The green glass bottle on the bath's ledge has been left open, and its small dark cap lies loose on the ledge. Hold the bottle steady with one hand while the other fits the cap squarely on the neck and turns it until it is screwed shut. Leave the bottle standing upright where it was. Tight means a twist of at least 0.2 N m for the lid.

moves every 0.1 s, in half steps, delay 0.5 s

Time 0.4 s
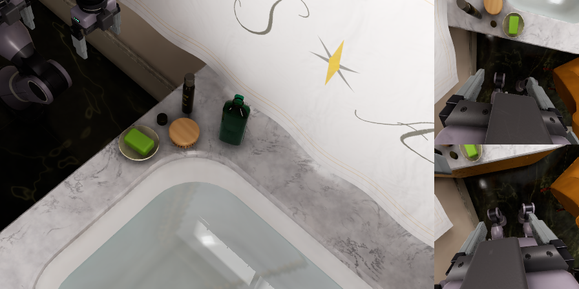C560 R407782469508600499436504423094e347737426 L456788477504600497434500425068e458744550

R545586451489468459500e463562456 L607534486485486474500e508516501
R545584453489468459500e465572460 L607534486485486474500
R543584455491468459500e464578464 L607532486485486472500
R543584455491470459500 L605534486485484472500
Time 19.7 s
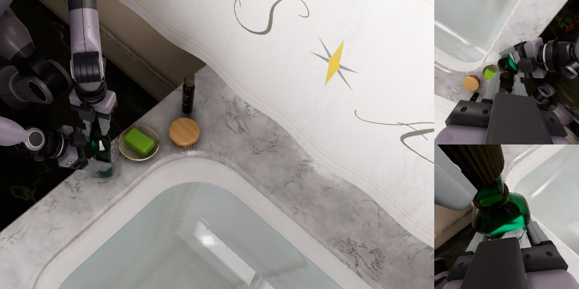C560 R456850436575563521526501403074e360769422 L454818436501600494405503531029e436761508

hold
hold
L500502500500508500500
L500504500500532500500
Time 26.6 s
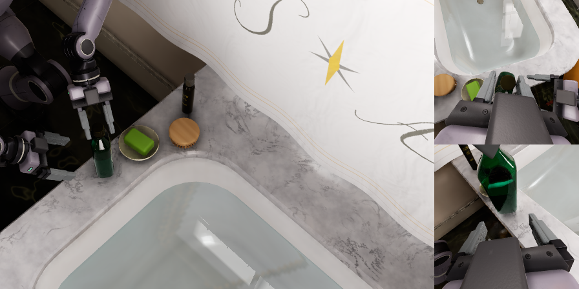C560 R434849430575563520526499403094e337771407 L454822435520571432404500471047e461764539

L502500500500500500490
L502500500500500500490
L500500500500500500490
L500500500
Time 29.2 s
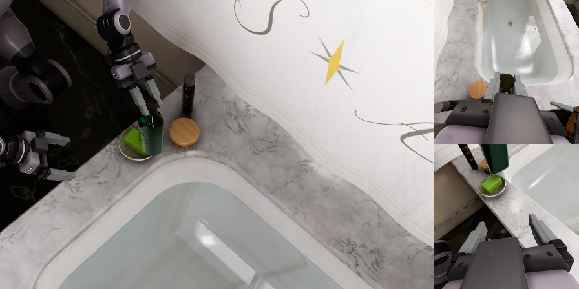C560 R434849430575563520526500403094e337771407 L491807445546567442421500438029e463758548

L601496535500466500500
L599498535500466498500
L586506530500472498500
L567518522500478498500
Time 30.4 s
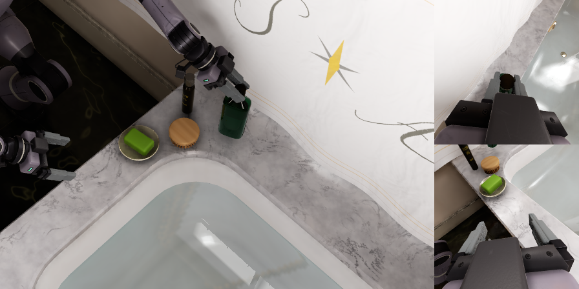C560 R435849430575563520526500403094e337771407 L543816462570567476467501406029e458774530

hold
hold
hold
L500502500500500500528
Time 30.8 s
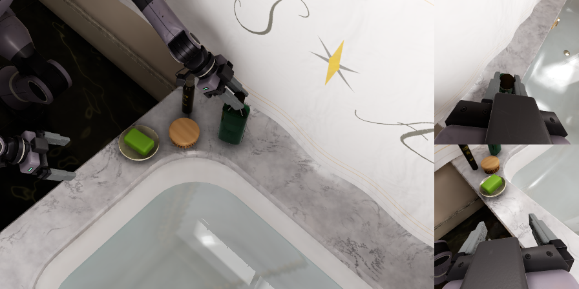C560 R435849430575563520526500403094e337771407 L543822462570567476467501405029e458777530

hold
hold
hold
hold
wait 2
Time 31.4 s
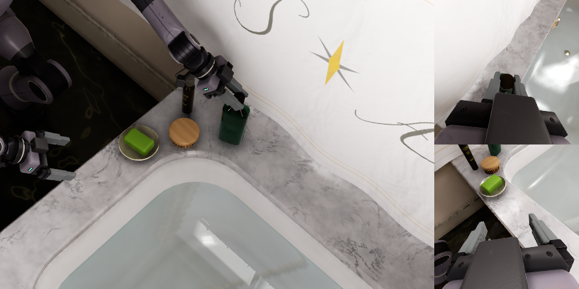C560 R434849430575563520526500403094e337771407 L543822462570567476467501405029e458777530

hold
hold
L500498500
L496490500
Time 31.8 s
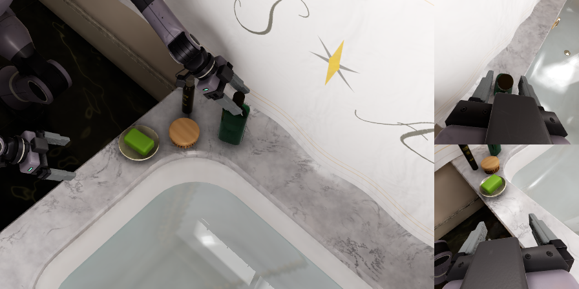C560 R434849430575563520526500403094e337771407 L543823462570567476467501405057e458777530

L490474503
L487456506
L485438506
L484428504
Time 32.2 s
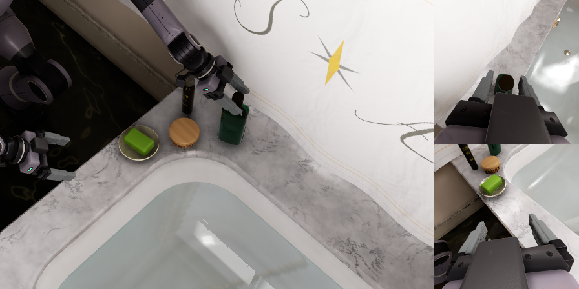C560 R434849430575563520526500403094e337771407 L543823462570567476467501405057e458777530

L486422504
L490432503
L492450503498500500500
L496474500
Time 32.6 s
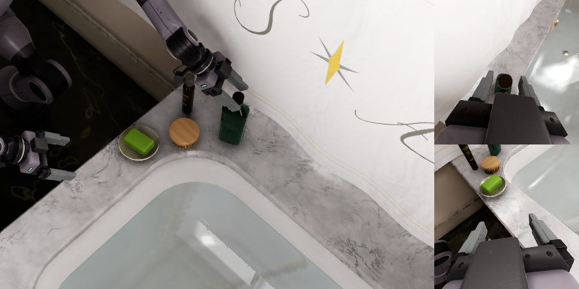C560 R434849430575563520526500403094e337771407 L541818462570567476467501405057e460773533

L498490500
hold
hold
hold
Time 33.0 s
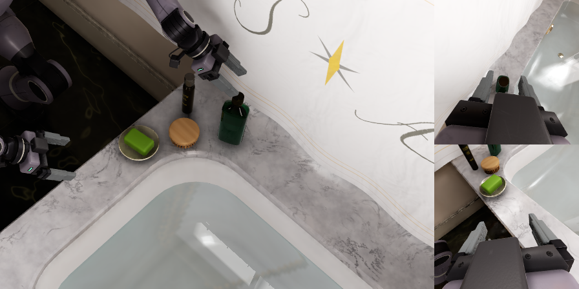C560 R434849430575563520526500403094e337771407 L538801463570567476467501405057e460763537

hold
hold
hold
hold
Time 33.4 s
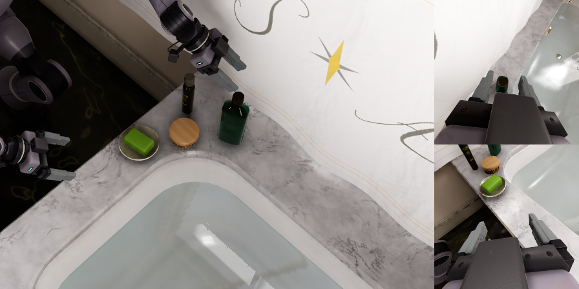C560 R434849430575563520526500403094e337771407 L537799463570567476467500406057e460762538

hold
hold
hold
hold
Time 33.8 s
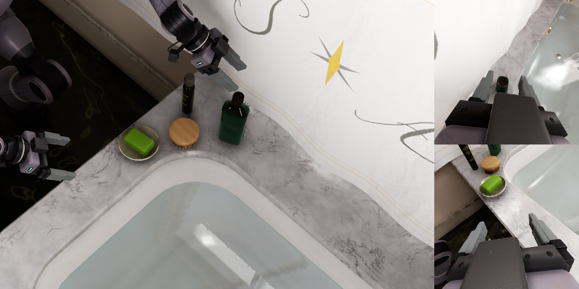C560 R434849430575563520526500403094e337771407 L537799463570567476467500406057e460762538

hold
hold
hold
hold
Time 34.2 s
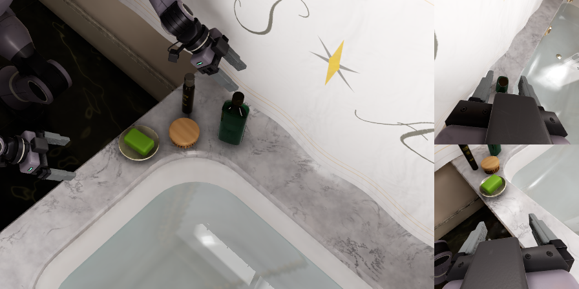C560 R434849430575563520526500403094e337771407 L537799463570567476467500406057e460762538

done
